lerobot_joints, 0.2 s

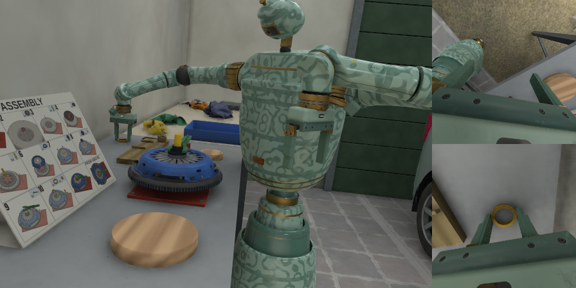R joints 85 82 -96 72 118 -83 -35, 407 -632 16, 1 1 -100, 75 -66 0, 46. L joints 116 82 -99 124 136 -117 -7, 374 364 190, 1 1 -100, 100 3 1, 110. Torso joints 286. Base. Camera 995 839 386, -59 -77 -23, -80 59 9
{"right_j1.pos": 85.3, "right_j2.pos": 81.7, "right_j3.pos": -96.3, "right_j4.pos": 72.2, "right_j5.pos": 118.2, "right_j6.pos": -82.9, "right_j7.pos": -35.2, "right_grip.pos": 42, "left_j1.pos": 116.1, "left_j2.pos": 82.3, "left_j3.pos": -98.5, "left_j4.pos": 124.5, "left_j5.pos": 135.6, "left_j6.pos": -117.0, "left_j7.pos": -6.6, "left_grip.pos": 100, "t1.pos": 286.5, "forward.pos": 0.0, "left.pos": 0.0, "turn_left.pos": 0.0}

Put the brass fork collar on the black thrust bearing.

{"right_j1.pos": 86.5, "right_j2.pos": 82.8, "right_j3.pos": -95.5, "right_j4.pos": 75.5, "right_j5.pos": 117.7, "right_j6.pos": -85.2, "right_j7.pos": -31.8, "right_grip.pos": 33, "left_j1.pos": 116.1, "left_j2.pos": 82.3, "left_j3.pos": -98.5, "left_j4.pos": 124.5, "left_j5.pos": 135.6, "left_j6.pos": -116.9, "left_j7.pos": -6.6, "left_grip.pos": 100, "t1.pos": 286.5, "forward.pos": -0.1, "left.pos": -0.1, "turn_left.pos": 0.0}
